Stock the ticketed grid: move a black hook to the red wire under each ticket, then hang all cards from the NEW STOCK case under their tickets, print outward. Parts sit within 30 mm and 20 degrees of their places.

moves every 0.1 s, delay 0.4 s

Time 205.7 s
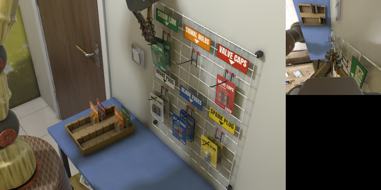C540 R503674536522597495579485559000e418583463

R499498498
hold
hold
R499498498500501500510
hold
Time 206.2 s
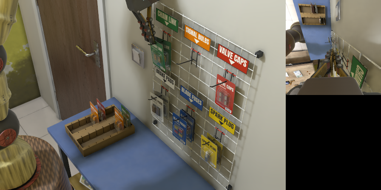C540 R503673536522597495579485559000e418583463

R499495498500500500500
R499490498
R498486497
R497483496500500500492
R492486493
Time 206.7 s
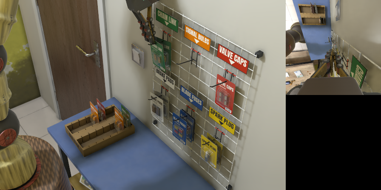C540 R503673536522597494579485559008e418583463

R484492487
R475497480
R466498474
R463503475
R466510482
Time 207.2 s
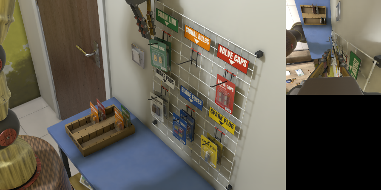C540 R500667533522597494579485559014e414581459

R471520494
R476531507499500502500
R479537516
R480540520499501502500
R479540520
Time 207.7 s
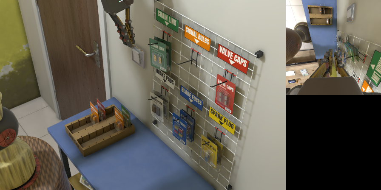C540 R482672524523597495579485559006e403578448

R479540519500500502500
R479540519500500502500
R479540520500501502500
R480540521500501502500
R480541521500501502500
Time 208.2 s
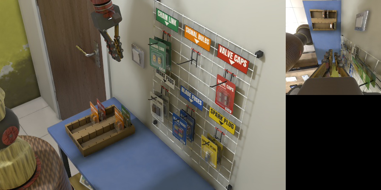C540 R471694535520598492580489559006e407581459

R480541521500500502500
R480541521500500502500
R480540520500501502500
R480540520500501502500
R480540521
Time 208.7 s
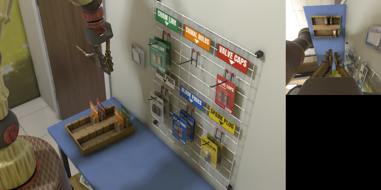C540 R460717547517598490581492558006e411589475

R480541521500500501500
R480541521500500502500
R480541521500501502500
R481540522500501501500
R481540522500500501500
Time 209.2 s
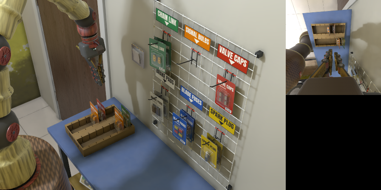C540 R449741559514598487582496557006e413601494

R481537520
R484532517501500501500
R488524513
R492515507501500501500
R495507503
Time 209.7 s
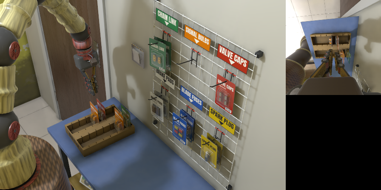C540 R439764571512598485583499556006e412618512

hold
hold
hold
hold
hold
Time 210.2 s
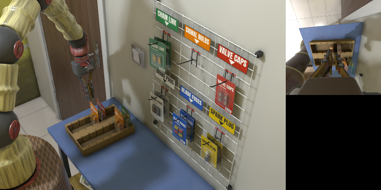C540 R435772575511598485583500556006e411624517

R500498499
R500498500
hold
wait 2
R499501498500500500511
R499505498
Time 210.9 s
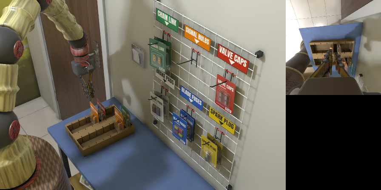C540 R435772576510598486583500556006e411625517

R498508497
R498510497
R499511498
R500512499500500501500
R500510499
R500507498
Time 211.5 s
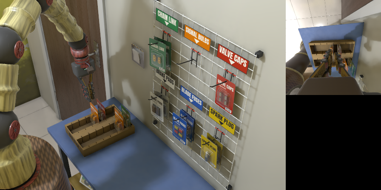C540 R435776575510598485583500556016e411627519

R500502499
hold
hold
R499498499500500500483
hold
